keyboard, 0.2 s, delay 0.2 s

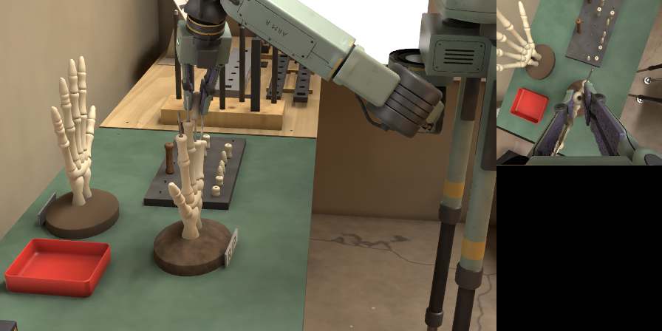R -88 407 1218, -14 94 31, 97 7 23, 15. Base. Camera 1491, 0 40 92, 100 -1 0

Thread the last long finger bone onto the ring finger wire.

> f9 s2 x6
